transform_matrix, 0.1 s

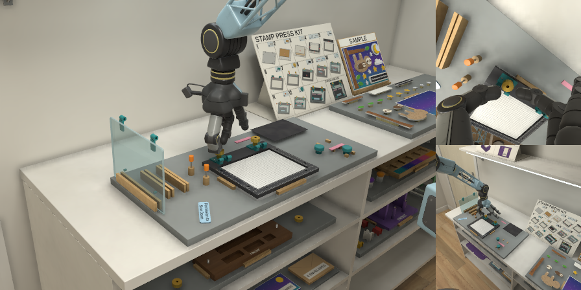R 701 357 924, 0 0 -100, 75 -67 0, 25, tips 0 -25 158, 30 125 156, 0 23 160, -30 125 157. Base. Camera -283 802 1439, 83 -37 -43, -39 -92 3
matrix: 0.666 0.746 0.001 0.701 0.746 -0.666 -0.002 0.357 -0.001 0.002 -1.000 0.924; gripper: 0.025; thumb: 0.000 -0.025 0.158; index: 0.030 0.125 0.156; middle: 0.000 0.023 0.160; ring: -0.030 0.125 0.157
base: 0.000 0.000 0.000

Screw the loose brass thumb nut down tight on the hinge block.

matrix: 0.536 0.844 0.001 0.701 0.844 -0.536 -0.002 0.358 -0.001 0.002 -1.000 0.924; thumb: 0.000 -0.025 0.157; index: 0.030 0.125 0.157; middle: 0.000 0.024 0.161
